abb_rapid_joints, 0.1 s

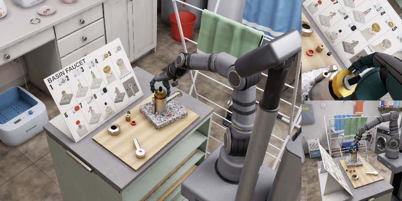R joints 49 5 34 114 25 32 -45, 486 -62 148, -2 0 -100, 98 20 -2, 56, tips 13 5 105, 20 74 105, 5 74 106. Torso joints 536. Base. Camera -319 912 1212, 50 -56 -66, -75 -66 0
MoveAbsJ [48.9,5.2,34.0,114.0,24.7,32.0,-45.2], vmax, fine, tool0;
g_MoveTo 56.5;
Set_thumb [12.6,4.8,104.8];
Set_index [19.9,73.7,105.4];
Set_middle [5.2,74.1,105.7];
Set_torso [536.3];
Set_base [0.0,0.0,0.0];

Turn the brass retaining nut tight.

MoveAbsJ [56.2,18.6,39.9,100.5,27.9,52.9,-81.2], vmax, fine, tool0;
g_MoveTo 56.2;
Set_thumb [12.9,4.2,104.1];
Set_index [20.0,73.5,105.4];
Set_middle [5.2,74.8,105.6];
Set_torso [535.2];
Set_base [-0.1,-0.1,0.0];
